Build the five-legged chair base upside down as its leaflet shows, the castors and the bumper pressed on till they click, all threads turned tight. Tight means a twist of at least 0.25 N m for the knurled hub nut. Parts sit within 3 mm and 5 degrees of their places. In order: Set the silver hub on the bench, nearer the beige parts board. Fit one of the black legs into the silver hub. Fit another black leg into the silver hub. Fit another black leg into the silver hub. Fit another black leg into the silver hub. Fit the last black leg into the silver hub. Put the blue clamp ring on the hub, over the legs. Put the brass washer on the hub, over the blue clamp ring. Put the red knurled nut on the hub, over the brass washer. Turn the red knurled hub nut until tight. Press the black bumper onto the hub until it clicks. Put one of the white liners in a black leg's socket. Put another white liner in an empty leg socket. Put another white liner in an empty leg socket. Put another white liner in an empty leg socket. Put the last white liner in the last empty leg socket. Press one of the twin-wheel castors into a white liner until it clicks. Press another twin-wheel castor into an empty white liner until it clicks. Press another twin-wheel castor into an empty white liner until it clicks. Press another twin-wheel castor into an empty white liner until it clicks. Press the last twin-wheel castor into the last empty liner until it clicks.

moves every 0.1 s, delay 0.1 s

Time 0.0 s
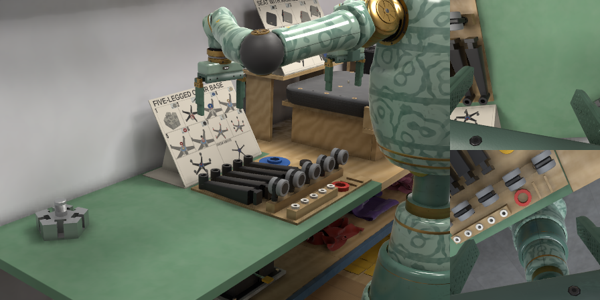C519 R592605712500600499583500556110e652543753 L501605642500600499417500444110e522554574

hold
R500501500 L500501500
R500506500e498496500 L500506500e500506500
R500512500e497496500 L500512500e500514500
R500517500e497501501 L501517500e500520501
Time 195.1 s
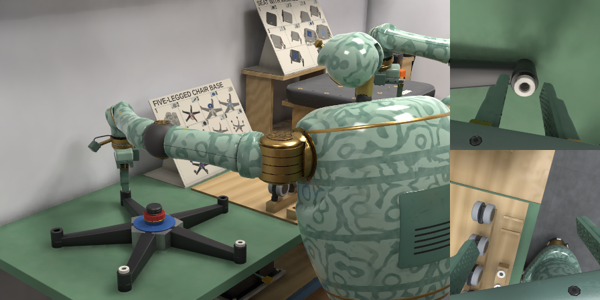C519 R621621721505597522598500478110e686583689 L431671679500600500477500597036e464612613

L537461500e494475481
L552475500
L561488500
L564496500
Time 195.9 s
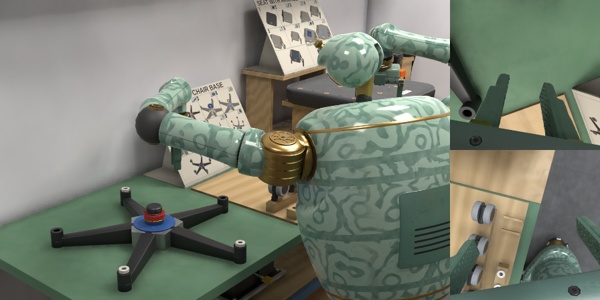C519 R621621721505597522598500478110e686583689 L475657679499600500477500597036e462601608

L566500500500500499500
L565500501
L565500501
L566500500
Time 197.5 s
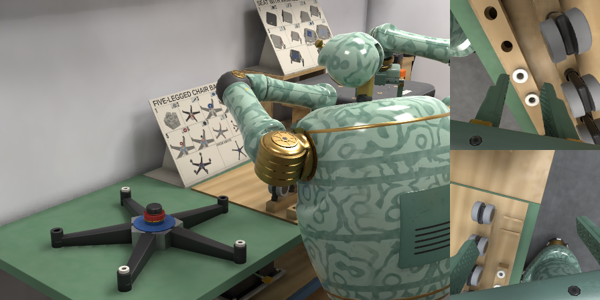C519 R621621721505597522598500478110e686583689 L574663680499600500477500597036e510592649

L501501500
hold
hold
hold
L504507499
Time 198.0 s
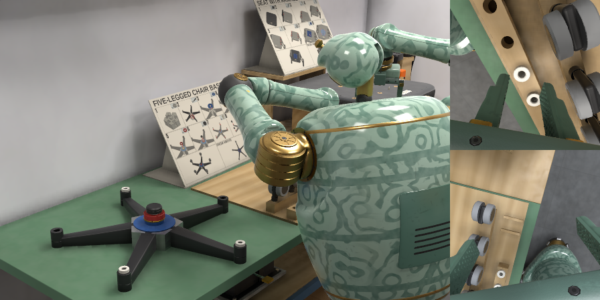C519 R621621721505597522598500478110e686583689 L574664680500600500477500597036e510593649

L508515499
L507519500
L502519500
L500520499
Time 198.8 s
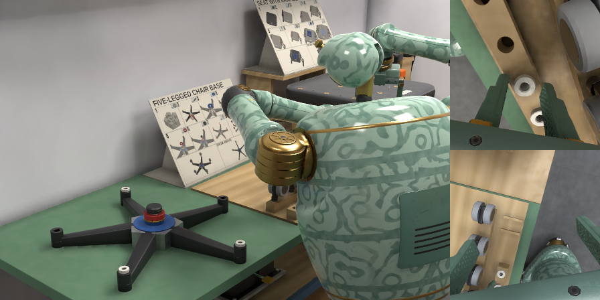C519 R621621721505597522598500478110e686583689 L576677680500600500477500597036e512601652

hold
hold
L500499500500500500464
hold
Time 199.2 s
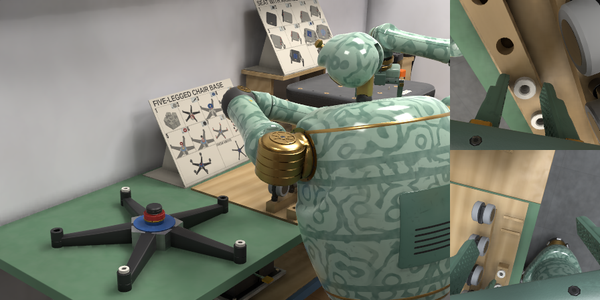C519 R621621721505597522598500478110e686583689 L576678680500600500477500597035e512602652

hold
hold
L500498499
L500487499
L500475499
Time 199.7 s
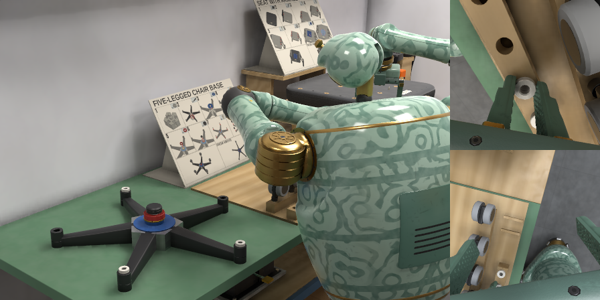C519 R621621721505597522598500478110e686583689 L576677680500600500477500597022e512600652

L499465499
L495458499
L482455500500498500500
L468458500500497500500
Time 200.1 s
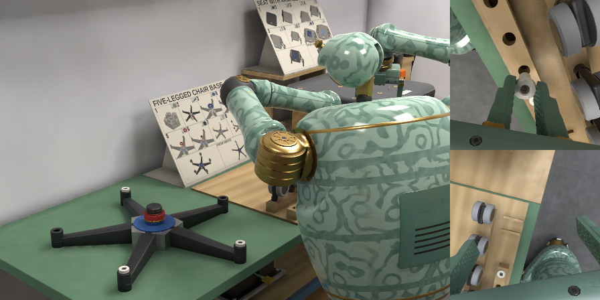C519 R621621721505597522598500478110e686583689 L575661680500600501476499597022e508590648

L453470499499497500500
L443483498499496500500
L439494497499495500500
L439498495499495501500
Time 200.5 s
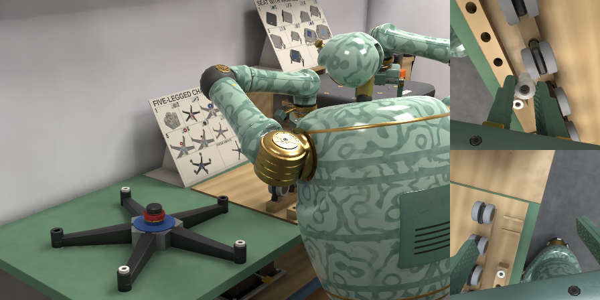C519 R621621721505597522598500478110e686583689 L554650680501600501471500596022e491586637

L438500493499496501500
L438500492500495501500
L437501490500495500500
L438501489499495500500e469506463
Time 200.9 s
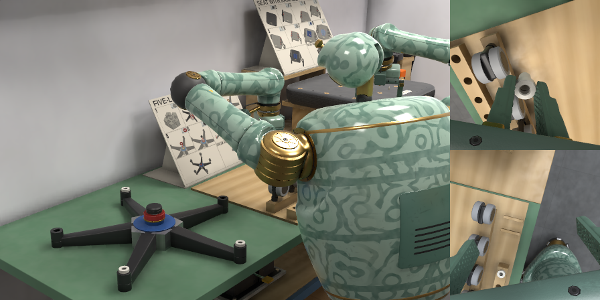C519 R621621721505597522598500478110e686583689 L528650677500600501464499593022e475589623

L439501487499495501500
L439501486500495501500
L439501484500495501500
L439501482500495501500
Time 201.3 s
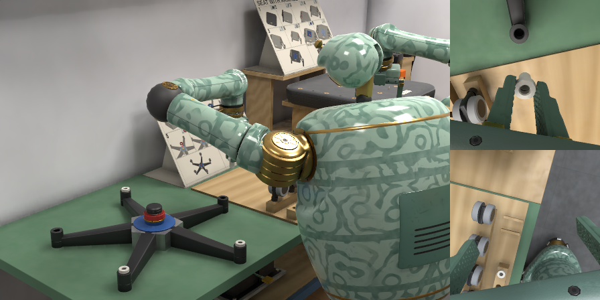C519 R621621721505597522598500478110e686583689 L502650672501600501458500591022e464592607

L440500481499496501500
L441501479499496501500
L442501477500495501500
L442501475500495500500
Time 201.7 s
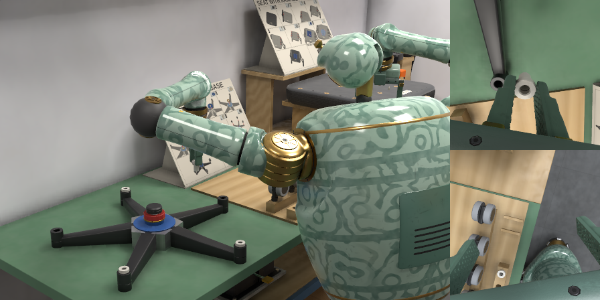C519 R621621721505597522598500478110e686583689 L477650664500600500452500588022e458597591

L443501474499495500500
L444501473499495501500
L445501471500495501500e498505473
L446500469500495501500e499504475
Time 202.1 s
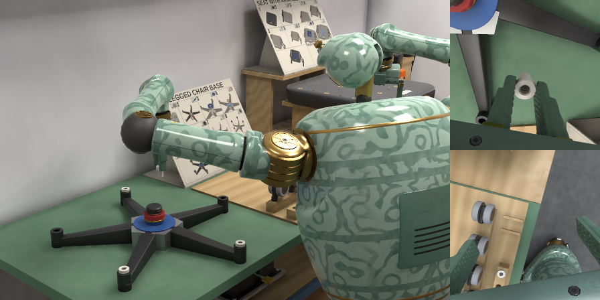C519 R621621721505597522598500478110e686583689 L453650654501600500446500584022e456601579

L447500468500495501500
L447502467499495501500
L448501465499495501500
L450500463500495501500
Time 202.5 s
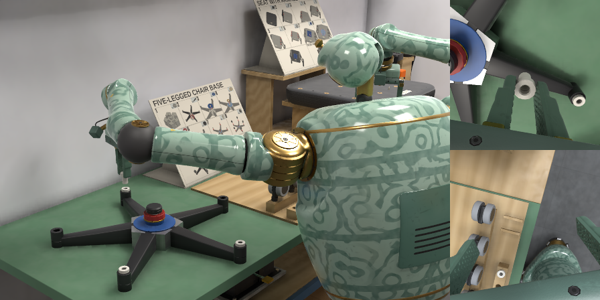C519 R621621721505597522598500478110e686583689 L431650640501600500440500580022e456604572

L451500462500495501500
L451502462499495501500
L453509462499496501500
L457516463500496501500
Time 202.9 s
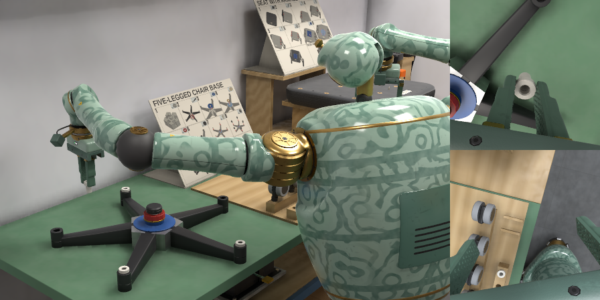C519 R621620721505597522598500478110e686583689 L410651625501600500434500575022e456606570

L466528469500496501500
L476536478
L487533489
L495524496
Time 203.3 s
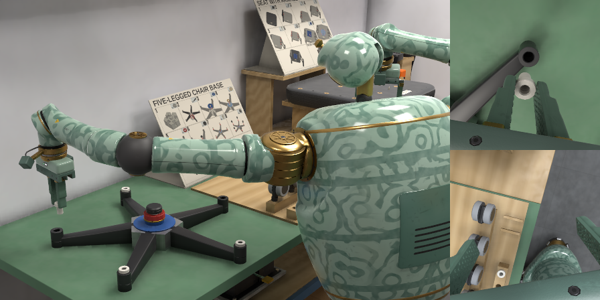C519 R621621721505597522598500478110e686583689 L397663613501600500431501573022e456610571

L499512498
hold
L501500500
L501500500
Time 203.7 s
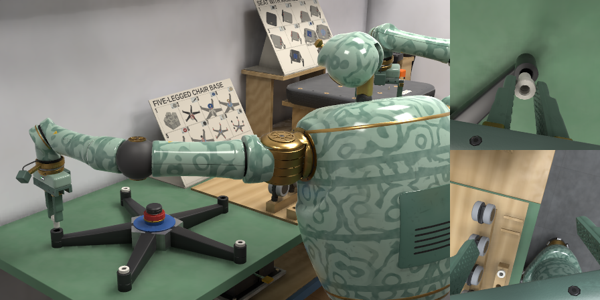C519 R621620721505597522598500478110e686582689 L396668613500600500431500573022e456611571

hold
L500502500
L499504501
L499505501
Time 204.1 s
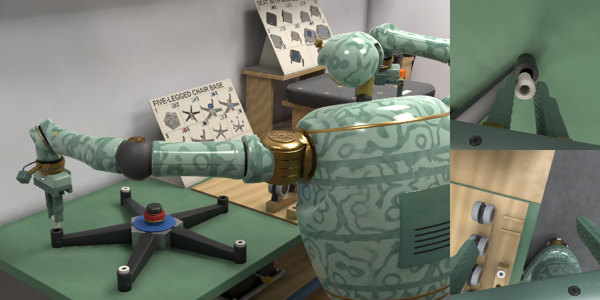C519 R621620721505597522598500478110e686582689 L396669613500600500431500573022e456612571

L500505500
L500505500
L500506500
L500507501
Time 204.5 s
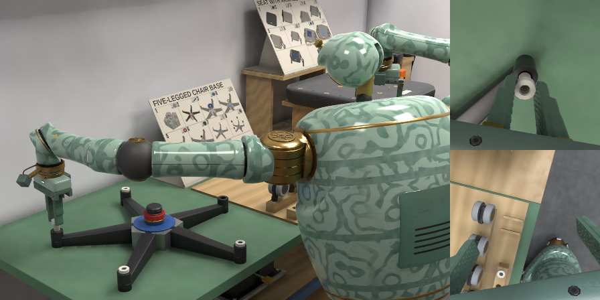C519 R621620721505597522598500478110e686582689 L396671613500600500431500573022e456612572

L500508501e500499502
L500508501
L500507501
L500506501
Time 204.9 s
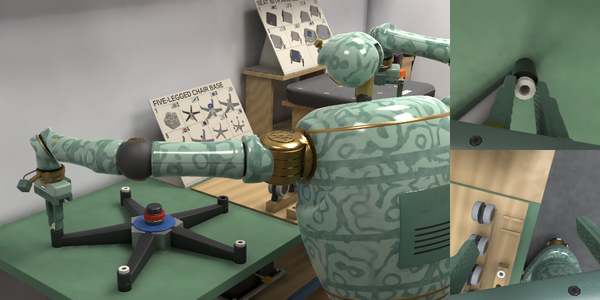C519 R621621721505597522598500478110e686583689 L396675614500600500431500573022e455613573

L500503500
L500502500
L500502500500499500500
hold
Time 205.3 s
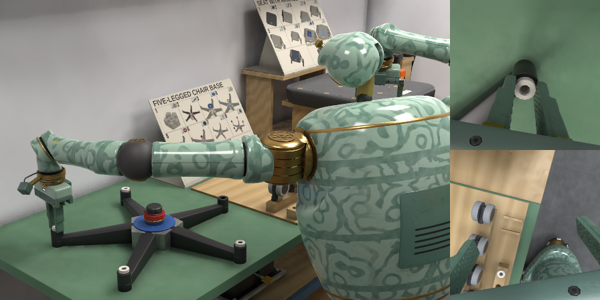C519 R621620721505597522598500478110e686583689 L396676614500600500431500573022e455613573

L500502499500500500500
hold
L500502499500500500514
hold
hold
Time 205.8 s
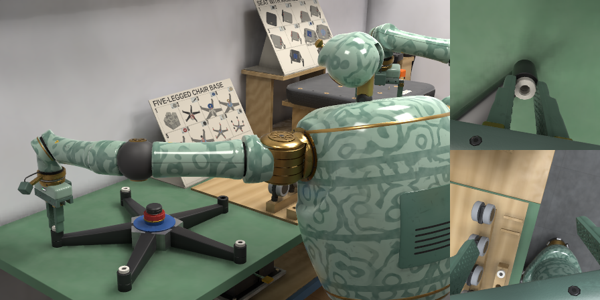C519 R621621721505597522598500478110e686583689 L396676614500600500431500572036e455613573

hold
L501500500
L501489500
L503477502501501500500
L515468511501506500500
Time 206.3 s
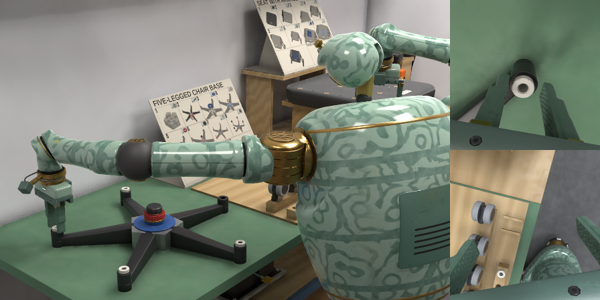C519 R621621721505597522598500478110e686583689 L396673614500600500431500572036e456612572

L528468522500510500500
L538475532499514500500
L544484537499517499500
L547491537500519499500
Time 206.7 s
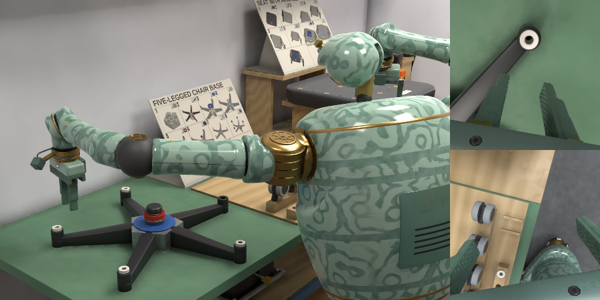C519 R621620721505597522598500478110e686583689 L409661625499600500444500583036e456609569

L550495537500519499500e500494505
L552498536500519499500
L552499536500519499500
L552500535500519499500
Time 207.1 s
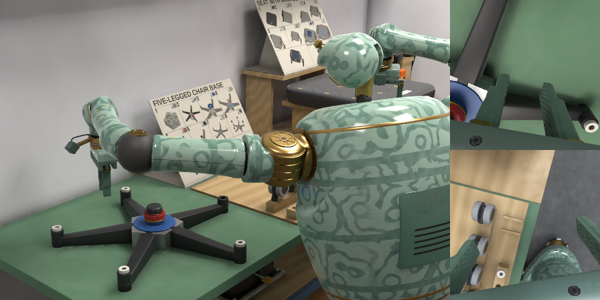C519 R621621721505597522598500478110e686583689 L429660640499600500469500595036e456607573

L553500533500519499500
L555500532500519499500
L555500531500519500500e502492526
L554500530500519500500
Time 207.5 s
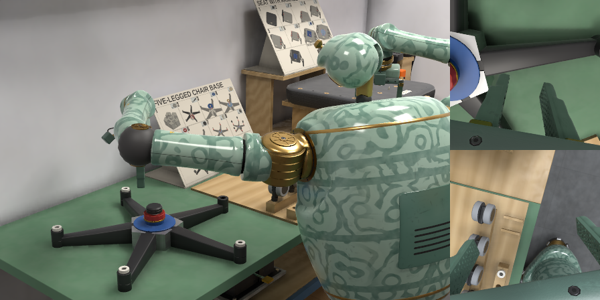C519 R621620721505597522598500478110e686583689 L452660654500600500496500600036e456605583

L555499528500519499500
L556500527500520499500
L557500526500520499500
L557499524500519500500
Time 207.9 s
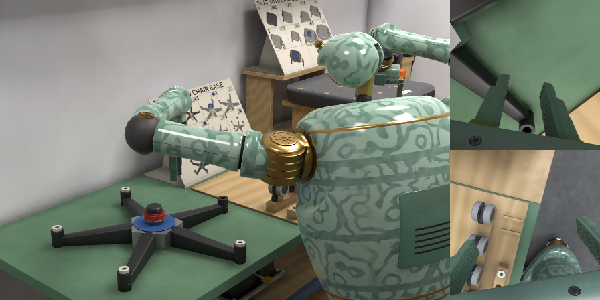C519 R621621721505597522598500478110e686583689 L475660666500600499525501597036e459603598

L558499523501519500500
L558500522501519499500
L557500520500519499500e520495540
L558499519500519500500
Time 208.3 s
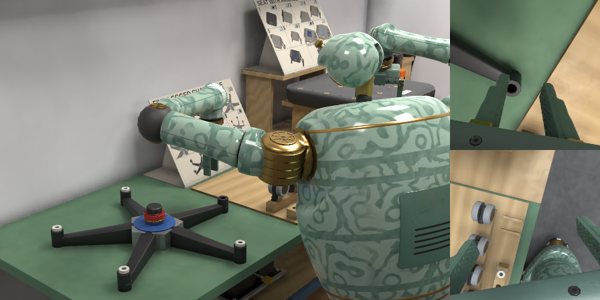C519 R621621721505597522598500478110e686583689 L500660676500600499551501586036e466601615

L559499518500518500500
L559500517501518500500
L559500516501519499500
L559499514500519499500
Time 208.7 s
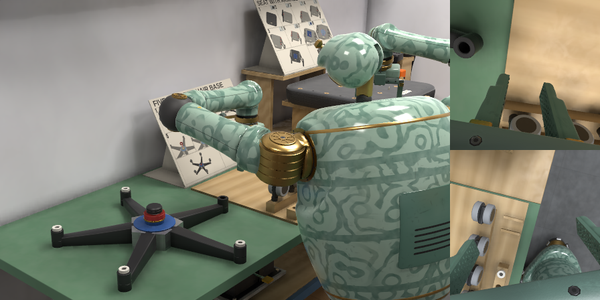C519 R621620721505597522598500478110e686583689 L525660684499600500573501568036e478601632

L560499513500519500500
L560500512501519500500
L561500511501518499500
L560501509501518499500
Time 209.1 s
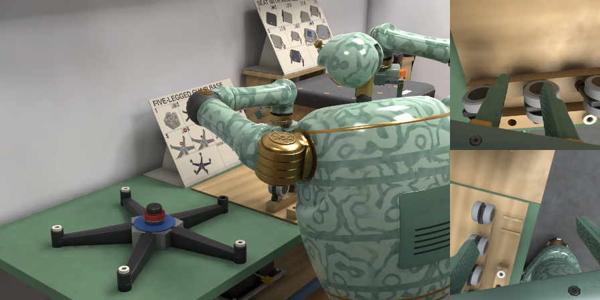C519 R621621721505597522598500478110e686583689 L551660689499600499589501545036e497602646

L559502508501518500500
L555504507501517500500
L549506505501514500500
L535508503501510499500
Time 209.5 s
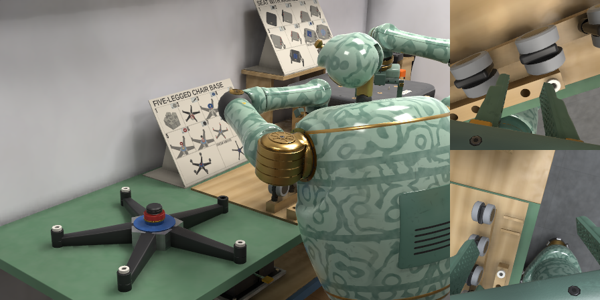C519 R621621721505597522598500478110e686583689 L576661692499600499598501521036e517605654

L520509502501506499500
L508507501
L502503500500501500500
hold
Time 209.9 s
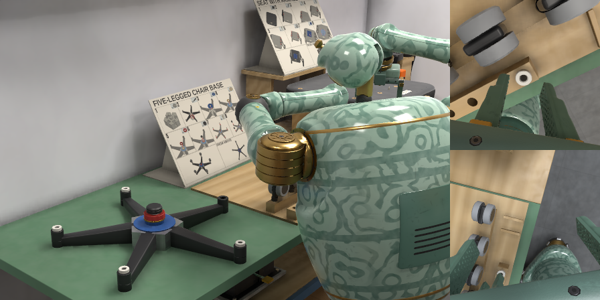C519 R621621721505597522598500478110e686583689 L584665692500600500599500513036e521608655

L499499500
hold
hold
L500499500
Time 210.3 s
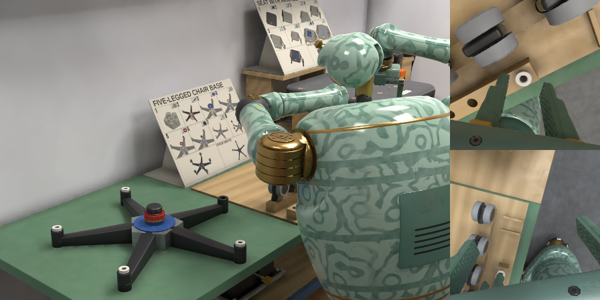C519 R621621721505597522598500478110e686583689 L584665693500600500599500513036e521608655

L499499501
hold
hold
hold
L502502494
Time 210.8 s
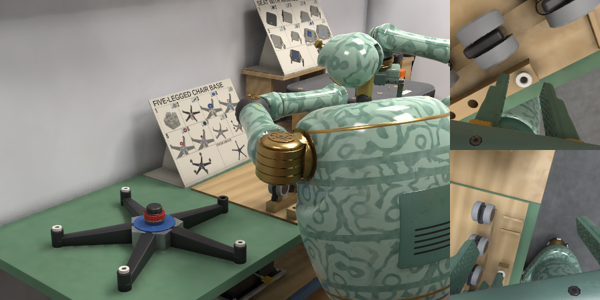C519 R621621721505597522598500478110e686583689 L583664693500600500599500513036e521608655

L503504490
L502507490
L502509492
L501514496
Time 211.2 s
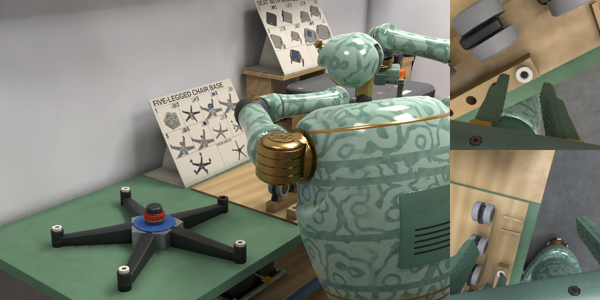C519 R621621721505597522598500478110e686583689 L584667690500600500599500513036e520610655

L500518499
L500520499
L500518499
L500512500501500500500
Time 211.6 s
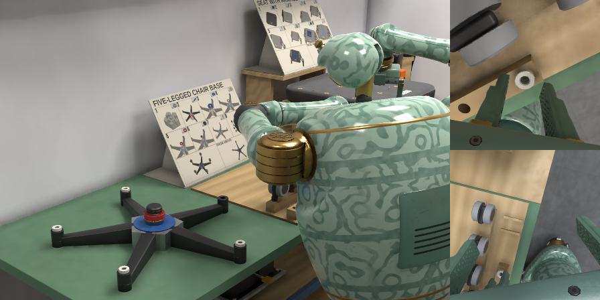C519 R621621721505597522598500478110e686583689 L584674689500600499599500513036e520615655

L500508500
hold
hold
hold
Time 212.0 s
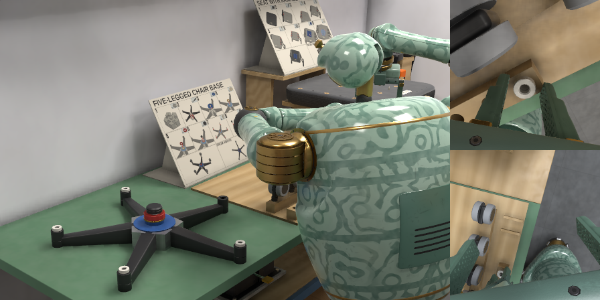C519 R621621721505597522598500478110e686583689 L584677689500600500599500513036e520617655

L500499499500500500464
hold
hold
hold
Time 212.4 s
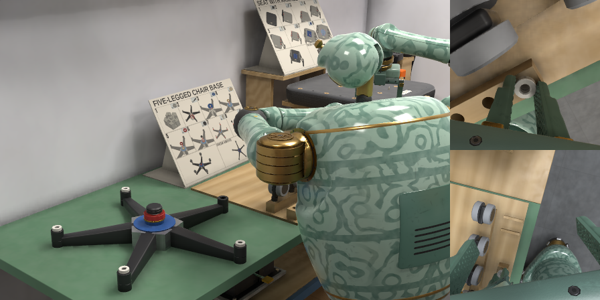C519 R621621721505597522598500478110e686583689 L584677689500600500599500513023e520616655

L500494500
L500483500
L500471499
L499463498
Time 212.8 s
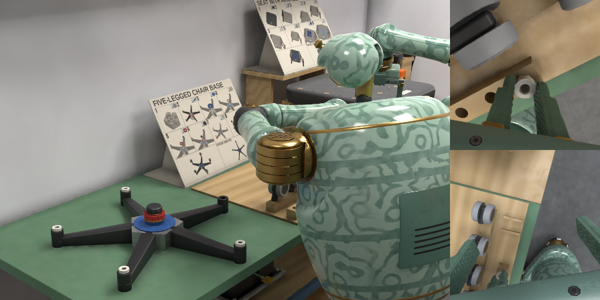C519 R621621721505597522598500478110e686583689 L584671689500600501599500513023e520612655

L492458497500499500500
L480455494500498500500
L467461489499498500500e469469487
L455473486499497500500
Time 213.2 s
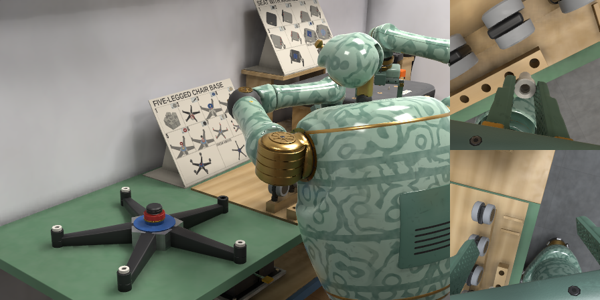C519 R621621721505597522598500478110e686583689 L576654687500600501599500515023e512599652

L447487484499496500500
L444495484499496500500
L443499483499496500500
L444500483499496501500
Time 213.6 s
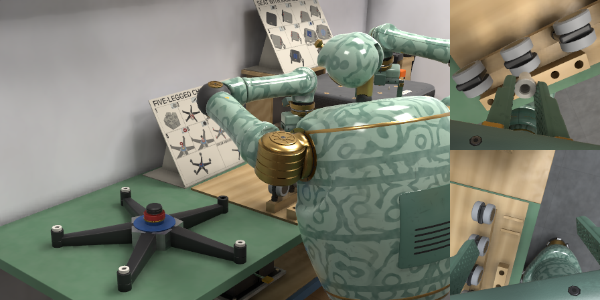C519 R621621721505597522598500478110e686583689 L553650680501600501598499521023e491597641

L443501483499496501500
L443501483499495500500
L443501483499495500500
L443501483499496501500
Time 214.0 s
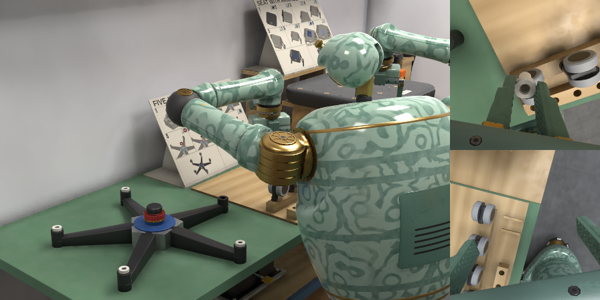C519 R621621721505597522598500478110e686583689 L529650674501600501596499527023e474599626

L444506484499496501500
L446514484499496500500
L455525487500497500500
L468534491500498501500
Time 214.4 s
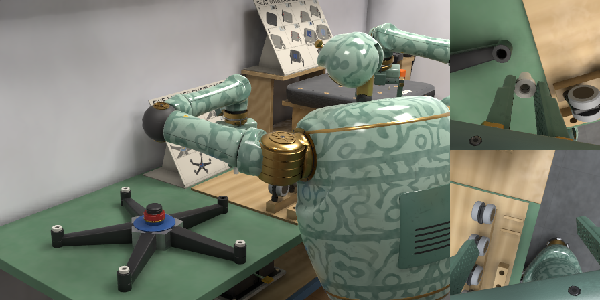C519 R621620721505597522598500478110e686583689 L507656668501600500595499532023e463606610

L482534494
L492528497
L497517499
hold
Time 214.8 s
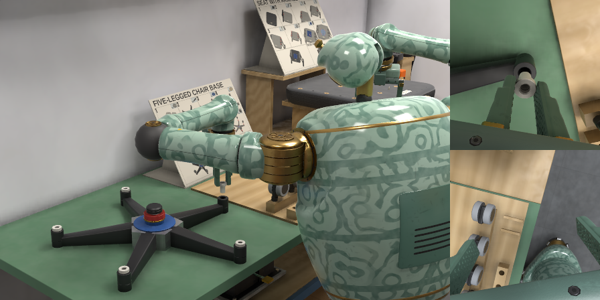C519 R621621721505597522598500478110e686583689 L502668666500600500594500533023e461614606

L501501499
hold
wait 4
L501499500
hold
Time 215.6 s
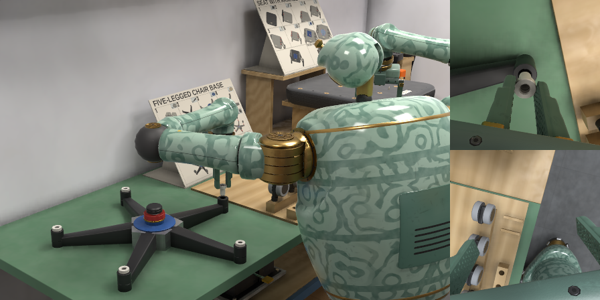C519 R621621721505597522598500478110e686583689 L502668666500600500594500533023e461614606

hold
hold
L500502498
L500504497
L500504498
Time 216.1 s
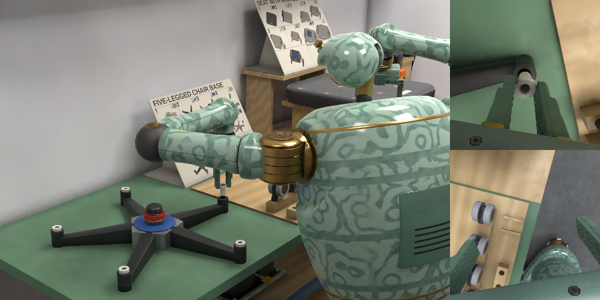C519 R621621721505597522598500478110e686583689 L503669666500600500594500533023e461614606

L500504499
L500505500
L500507500
L501508499
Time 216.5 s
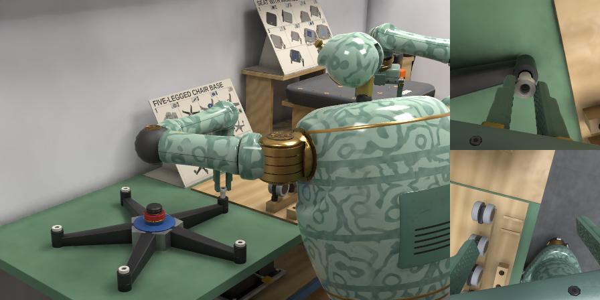C519 R621621721505597522598500478110e686583689 L503671666500600500594500533023e461616606

L501508498
L501508498
L501508499
L501506499
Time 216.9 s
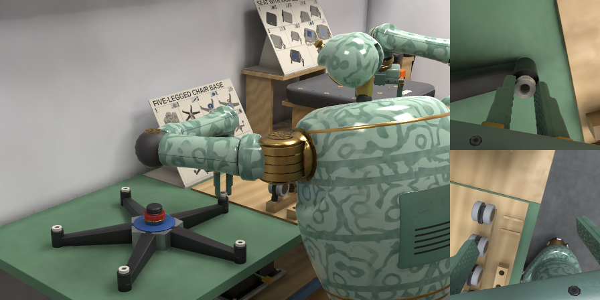C519 R621621721505597522598500478110e686583689 L503675665500600500594500533023e461618606

L501503500
L500502499
hold
hold
L500502499500499500535
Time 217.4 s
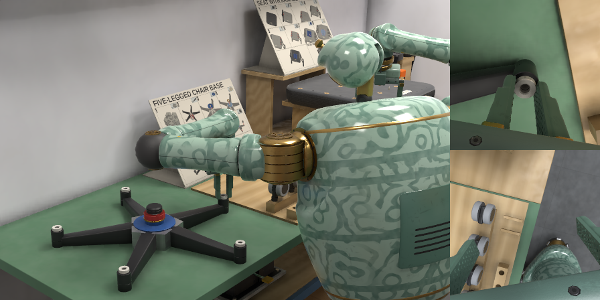C519 R621621721505597522598500478110e686583689 L503676665500600500594500533023e461619606

hold
hold
hold
L501492500500499500500
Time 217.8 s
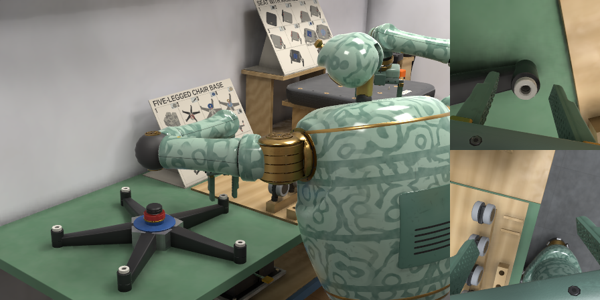C519 R621621721505597522598500478110e686583689 L503676665500600500594500534058e461619606

L503480500500497500500
L510469499500486500500
L520463499500468500500
L529465499500454499500
